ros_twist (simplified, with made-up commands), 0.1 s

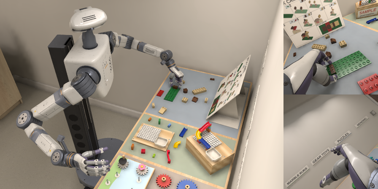R 253 -555 328, 93 35 9, 30 -87 39, 96, tips 15 -12 123, 21 106 124, 4 106 125, -13 107 122, -28 104 102. L 501 305 28, -10 -31 -95, -95 32 -1, 24, tips 15 -20 124, 15 -73 125, 7 -43 67, -10 -42 59, -22 -41 53. Base. Camera 529 -1186 1206, -14 75 -64, 99 15 -4

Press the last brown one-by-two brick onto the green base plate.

right_twist: {linear: {x: 0.000, y: 0.000, z: 0.000}, angular: {x: 0.00, y: 0.00, z: 0.00}}
right_gripper: {position: 0.096}
right_thumb: {thumb_x: 0.000, thumb_y: 0.000, thumb_z: 0.000}
right_index: {index_x: 0.000, index_y: 0.000, index_z: 0.000}
right_middle: {middle_x: 0.000, middle_y: 0.000, middle_z: 0.000}
right_ring: {ring_x: 0.000, ring_y: 0.000, ring_z: 0.000}
right_little: {little_x: 0.000, little_y: 0.000, little_z: 0.000}
left_twist: {linear: {x: 0.000, y: 0.000, z: 0.000}, angular: {x: 0.00, y: 0.00, z: 0.00}}
left_gripper: {position: 0.025}
left_thumb: {thumb_x: 0.000, thumb_y: 0.000, thumb_z: 0.000}
left_index: {index_x: 0.000, index_y: 0.000, index_z: 0.000}
left_middle: {middle_x: -0.010, middle_y: -0.001, middle_z: 0.022}
left_ring: {ring_x: 0.000, ring_y: 0.000, ring_z: 0.000}
left_little: {little_x: -0.011, little_y: -0.004, little_z: -0.014}
cmd_vel: {linear: {x: 0.000, y: 0.000}, angular: {z: 0.00}}
